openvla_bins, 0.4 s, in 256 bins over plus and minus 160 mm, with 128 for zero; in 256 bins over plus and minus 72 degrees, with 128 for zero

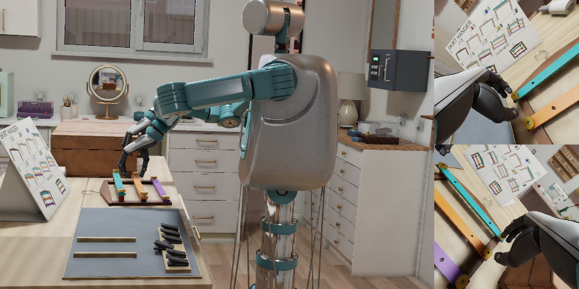R -313 32 2326, -5 99 16, -91 2 -41, 33, tips 15 23 124, 24 71 125, 6 71 125. L -279 98 2019, -6 99 15, 96 2 27, 34, tips 14 -23 124, 24 -72 126, 6 -71 125. Base. Camera 530, 5 -99 -15

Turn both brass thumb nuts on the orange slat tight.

127 132 129 129 111 126 88 128 128 128 128 128 128 128 128 128 141 132 129 130 103 124 89 128 128 128 128 128 128 128 128 128 128 128 128
